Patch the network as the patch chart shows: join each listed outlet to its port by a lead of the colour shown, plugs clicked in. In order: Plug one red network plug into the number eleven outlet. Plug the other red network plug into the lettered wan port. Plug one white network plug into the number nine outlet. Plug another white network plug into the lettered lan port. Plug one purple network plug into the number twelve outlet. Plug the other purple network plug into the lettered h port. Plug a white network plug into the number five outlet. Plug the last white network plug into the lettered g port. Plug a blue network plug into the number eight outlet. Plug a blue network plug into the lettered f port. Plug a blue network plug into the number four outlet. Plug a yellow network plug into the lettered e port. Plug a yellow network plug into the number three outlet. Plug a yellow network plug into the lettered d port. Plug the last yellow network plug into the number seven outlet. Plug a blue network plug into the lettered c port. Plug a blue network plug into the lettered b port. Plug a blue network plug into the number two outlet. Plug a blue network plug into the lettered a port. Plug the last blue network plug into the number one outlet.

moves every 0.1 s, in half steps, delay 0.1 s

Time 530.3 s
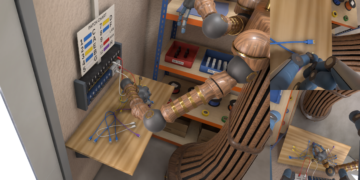C541 R595664586513597480429495430195t500390679i609500679m500609679r391500679e594621500 L538796560555577533566436539000t500479648i504501677m500524605r488500680e535715443

Lt500495491i508499501r492500501
Lt500495492
Lt500495492r492500501
Li508500501r496500499
Lt500495494i508500501r499500498
Li508500501
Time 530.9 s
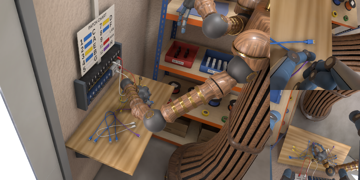C541 R595664586513597480429495430195t500390679i609500679m500609679r391500679e594621500 L538796560555577533566436539000t500479646i511500678m500524604r480500681e535715443

Lt500495495
Lt500495496i503500501
Lt500495496
hold
Lt500495491
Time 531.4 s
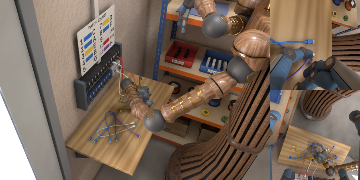C541 R595664586513597480429495430195t500390679i609500679m500609679r391500679e594621500 L538796560555577533566436539000t500479648i519500679m500524605r480500679e535715443

Lt500495492
Lt500495492
L502498498498502504500
L499498494497504508500
L495498488493506515500t500495495
L490498483492510521500
L490498477490512527500t500495495
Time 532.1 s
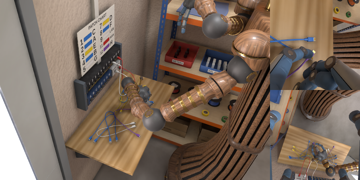C541 R595664586513597480429495430195t500390679i609500679m500609679r391500679e594621500 L537797558551581529571441539000t500479646i520500679m500525604r480500679e533712443

L490500473487514531500t500495495
L490498473487514533500e478462504
L490498475487514531500t500495492
L490500473487514531500
L488498473487514531500t500495492
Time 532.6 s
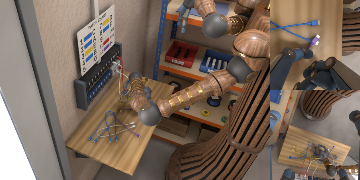C541 R595664586513597479429495430195t500390679i609500679m500609679r391500679e594621500 L533797550529595514589468533000t500479647i520500679m500524605r480500679e527702442

L490498475487514529500
L492500479488512525500t500495494
L495500484492508519500t500495495
L497500488495506514500
Lt500495495
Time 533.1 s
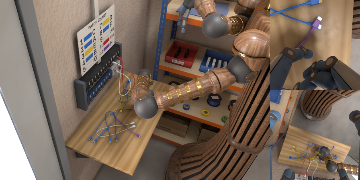C541 R595664586513597479429495430195t500390679i609500679m500609679r391500679e594621500 L529798543505600502597495525000t500479646i520500679m500525604r480500679e523693444

Lt500495495
L504498502498500500500
Lt500495492
hold
Lt500495492
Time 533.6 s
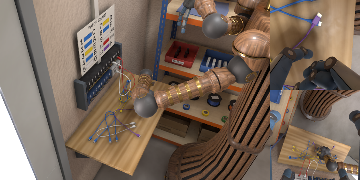C541 R595664586513597480429495430195t500390679i609500679m500609679r391500679e594621500 L528798543502600500597498523000t500479647i520500679m500524605r480500679e522692445

L503500506502498496500
L505500510503498492500t500495494
L505500516505496488500t500495495
L508500523507494483500
L509500531508492477500t500495495
